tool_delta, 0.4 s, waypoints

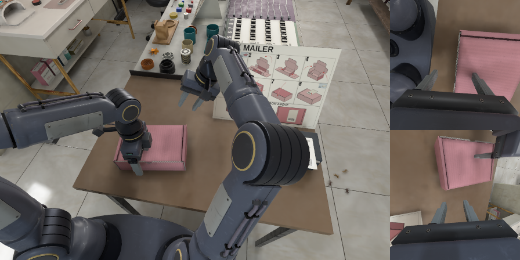R -39 519 464, -44 90 2, -90 -44 2, 40. L -187 591 300, -1 99 -14, 2 14 99, 84. Base. Camera 677, -2 82 57, 100 3 0

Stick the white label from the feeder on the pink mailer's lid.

R500500500 L501509455502500500501 B500500500
